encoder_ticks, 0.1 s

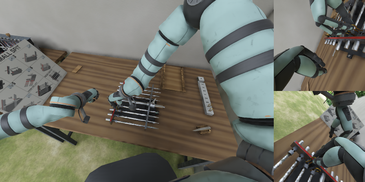R joints 122 27 -139 112 -27 -15 158, 412 -4 128, 0 0 -100, 42 91 0, 0, tips 12 34 105, 18 44 106, 3 45 105. L joints 56 55 -67 122 38 -66 63, 476 99 141, 35 5 -93, -70 67 -23, 3, tips 13 -32 105, 18 -47 105, 3 -47 105. Torso joints 290. Base. Camera 111 -19 613, 60 -17 -78, -25 -97 2
3437,2358,468,3319,1745,1873,3846,0,12,34,105,18,44,106,3,45,105,2680,2677,1286,3439,2482,1302,2770,3,13,-32,105,18,-47,105,3,-47,105,290,0,0,2048

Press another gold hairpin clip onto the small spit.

3433,2363,471,3322,1771,1869,3819,0,13,47,100,17,36,103,4,40,103,2680,2676,1286,3439,2482,1302,2770,3,14,-32,105,18,-47,105,3,-47,105,291,0,0,2048
